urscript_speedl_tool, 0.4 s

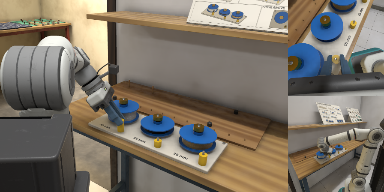R -66 390 745, 58 81 -4, -8 1 -100, 20. Base. Camera 438, 1 38 92, 100 -3 0

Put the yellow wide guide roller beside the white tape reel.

speedl(in_tool([-0.003, 0.000, 0.004, 0.00, 0.00, 0.00]), a=5)
rq_move(175)
set_base([0.000, 0.000, 0.000])
